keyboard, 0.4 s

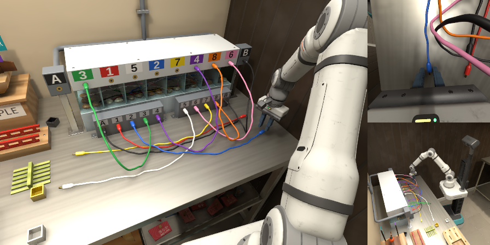R 386 569 660, 0 100 0, -64 0 77, 21. Base. Camera 615, 5 65 75, 100 -7 0

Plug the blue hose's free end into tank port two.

> f2
